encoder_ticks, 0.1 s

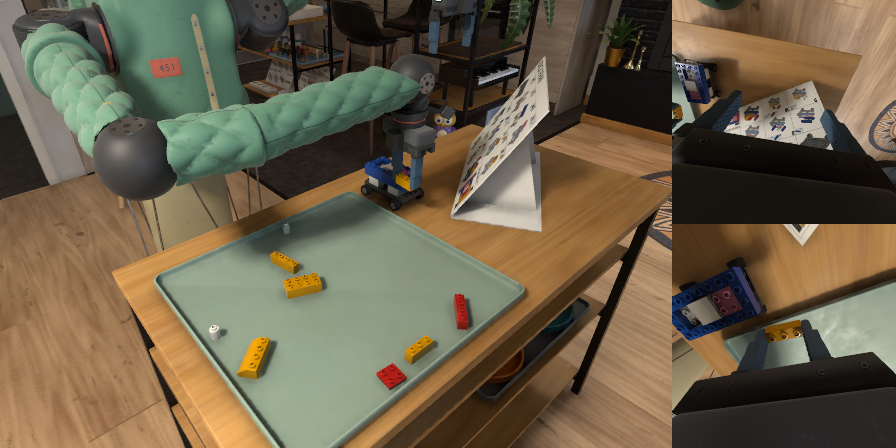R joints 83 3 -86 94 -98 93 4, 642 277 109, 0 0 -100, 100 -5 0, 47. L joints 31 123 -32 128 115 -76 17, 438 600 300, 0 0 -100, 0 100 0, 110. Torso joints 612. Base. Camera 1260 -322 558, -69 46 -55, 57 82 -3
2988,2077,1065,3121,935,3109,2095,47,2400,3452,1689,3502,3355,1184,2242,110,612,0,0,2048

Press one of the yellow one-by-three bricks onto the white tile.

2990,2063,1064,3175,943,3120,2127,37,2400,3452,1689,3502,3354,1184,2243,110,612,0,0,2048
